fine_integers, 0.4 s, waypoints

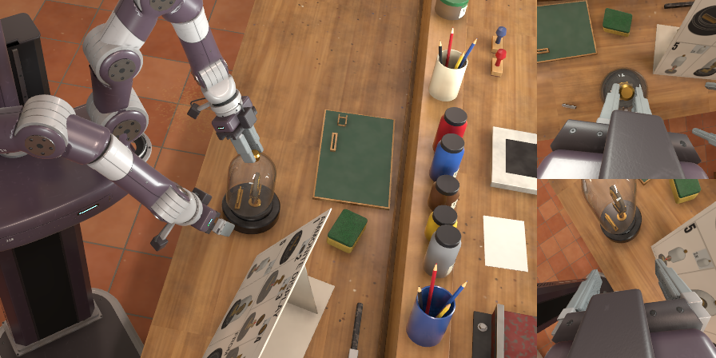R 260 295 173, -24 52 -82, 91 42 0, 94. L 172 454 211, 43 26 -87, 51 -86 0, 25. Base. Camera 1219 -241 1604, -53 38 -76, 52 85 6
26030,29487,17256,-13977,-21857,-4374,9400,17162,45365,21067,-28049,-7695,-7449,2528,0,0,0

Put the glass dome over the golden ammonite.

26026,29480,17259,-13973,-21860,-4394,9400,17270,45328,19565,-27885,-7648,-7803,0,16,-17,-5
